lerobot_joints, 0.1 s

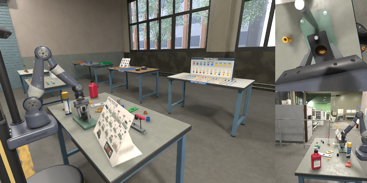R joints 12 25 117 -26 38 -81, 364 -125 71, -1 -28 -96, -100 1 0, 58. Torso joints 471. Base. Camera -31 -1256 580, 63 72 -29, 75 -67 -4
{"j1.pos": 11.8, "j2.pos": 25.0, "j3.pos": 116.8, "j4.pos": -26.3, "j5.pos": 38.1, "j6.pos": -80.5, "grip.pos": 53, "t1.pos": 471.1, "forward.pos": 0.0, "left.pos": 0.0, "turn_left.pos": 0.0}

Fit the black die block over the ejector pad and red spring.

{"j1.pos": 11.7, "j2.pos": 28.2, "j3.pos": 117.3, "j4.pos": -28.6, "j5.pos": 34.8, "j6.pos": -77.6, "grip.pos": 44, "t1.pos": 471.5, "forward.pos": 0.0, "left.pos": -0.1, "turn_left.pos": 0.0}
